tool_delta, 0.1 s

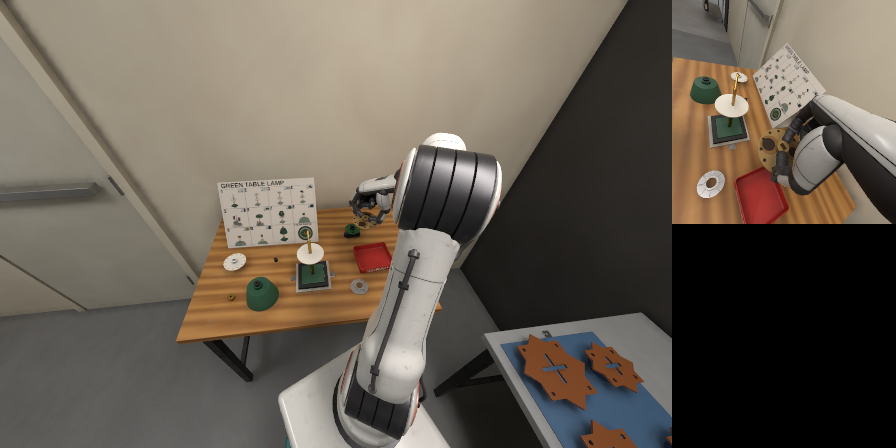R 107 545 610, -13 99 -11, -82 -4 58, 8, tips 25 46 154, 25 85 156, 9 64 89, -14 61 79, -31 59 72. Camera 797, 0 68 73, 100 0 0

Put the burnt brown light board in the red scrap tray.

R467479537501500496492t501510496i502491495m500500501r499500500l501500500
